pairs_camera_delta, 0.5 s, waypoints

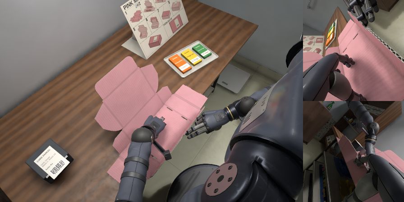R 199 136 914, -50 52 69, -80 3 -59, 96, tips 15 -13 123, 23 106 124, 7 106 125, -10 40 66, -22 39 60. L 10 139 934, -18 39 90, -61 68 -42, 88, tips 15 5 125, 24 -97 125, 6 -98 125, -10 -41 66, -21 -39 59. Base. Camera 1648, -2 -56 -83

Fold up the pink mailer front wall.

R: position x=-39 y=-41 z=+17 rotation rx=+12.6 ry=+10.6 rz=-10.0 grip=-1 thumb thumb_x=+0 thumb_y=+0 thumb_z=+0 index index_x=+0 index_y=+0 index_z=+0 middle middle_x=-2 middle_y=+5 middle_z=-1 ring ring_x=+0 ring_y=+0 ring_z=+0 little little_x=+0 little_y=+0 little_z=+0 | L: position x=+0 y=+10 z=+11 rotation rx=-1.4 ry=-0.2 rz=+0.2 grip=-2 thumb thumb_x=+3 thumb_y=-5 thumb_z=+1 index index_x=+4 index_y=-4 index_z=-1 middle middle_x=+0 middle_y=+0 middle_z=+0 ring ring_x=+0 ring_y=+0 ring_z=+0 little little_x=+1 little_y=+0 little_z=-1 | base forward=+0 left=+0 turn_left=+0.0
